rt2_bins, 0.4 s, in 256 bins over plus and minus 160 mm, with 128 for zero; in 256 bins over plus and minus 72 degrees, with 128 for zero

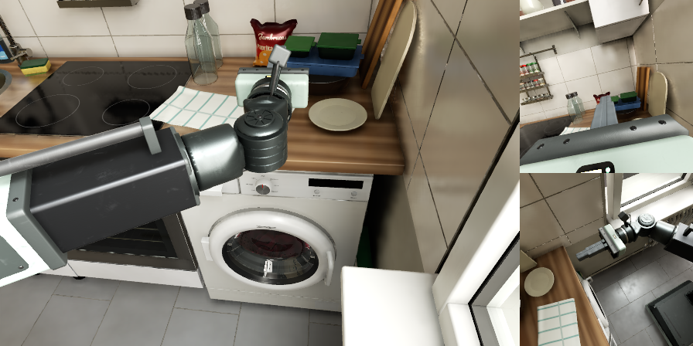R 653 -561 1229, 100 0 0, 0 -100 0, 0. Camera 40 -630 1510, 72 15 -68, 14 -99 -7

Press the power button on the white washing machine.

0 128 128 97 128 128 128 255
